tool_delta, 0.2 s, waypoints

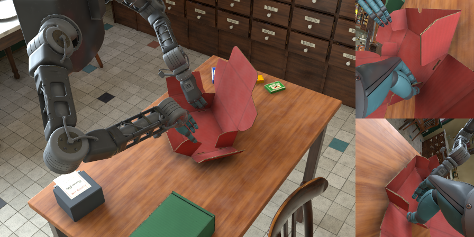R 4 1007 1092, 52 86 1, -24 13 96, 39, tips 15 20 124, 21 74 125, 4 73 125, -13 74 121. L 38 1081 1354, 41 87 27, -23 -19 95, 0, tips 13 -38 123, 18 -51 124, 3 -51 124, -12 -50 120. Base. Camera 1914, -3 65 76, 100 5 0

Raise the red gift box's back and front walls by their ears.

R504502516499500498493t500503500i500496500m500495500r500495500 L502501503499501500500t506473487i502514493m501506497r500501500
